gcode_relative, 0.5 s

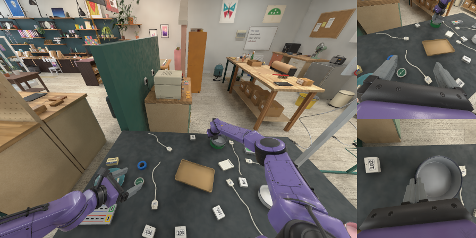R 667 -498 84, 34 -22 -91, -28 -95 13, 4. L 452 76 230, 49 -69 -53, -84 -53 -9, 94. Base. Camera 133 -30 753, 76 -27 -59, -34 -94 0

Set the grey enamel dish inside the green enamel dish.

T1 G91 G1 X1.9 Y0.3 Z-17.4 A0.0 B0.0 C0.0 S0.0
